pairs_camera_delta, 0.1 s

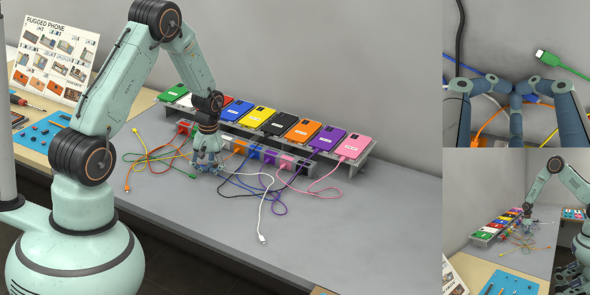R -40 75 1818, 0 85 52, -74 -35 57, 6, tips 0 -15 130, 7 4 132, -8 4 132. Base. Camera 1019, 0 -85 -53

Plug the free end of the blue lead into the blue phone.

position x=+0 y=+1 z=+1 rotation rx=+0.0 ry=-0.1 rz=+0.1 grip=-6 thumb thumb_x=+0 thumb_y=+2 thumb_z=+0 index index_x=-6 index_y=-3 index_z=-3 middle middle_x=+5 middle_y=-2 middle_z=-3 | base forward=+0 left=+0 turn_left=+0.0
